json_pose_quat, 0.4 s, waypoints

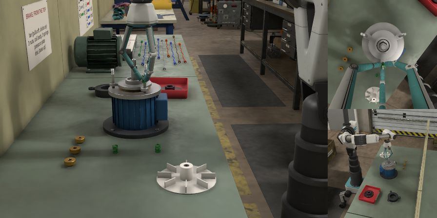R 471 -115 170, 0 0 -100, -100 -1 0, 10, tips 0 -10 199, 10 7 199, -10 6 199. Base. Camera 428 1027 466, -1 -95 -32, -100 1 -1
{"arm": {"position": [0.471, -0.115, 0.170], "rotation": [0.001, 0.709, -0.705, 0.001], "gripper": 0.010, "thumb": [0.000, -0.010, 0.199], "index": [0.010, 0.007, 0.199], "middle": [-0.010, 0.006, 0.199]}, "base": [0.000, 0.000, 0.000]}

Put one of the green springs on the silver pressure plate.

{"arm": {"position": [0.472, -0.114, 0.158], "gripper": 0.000, "thumb": [0.000, -0.003, 0.196], "index": [0.000, 0.001, 0.195], "middle": [0.000, 0.001, 0.196]}}
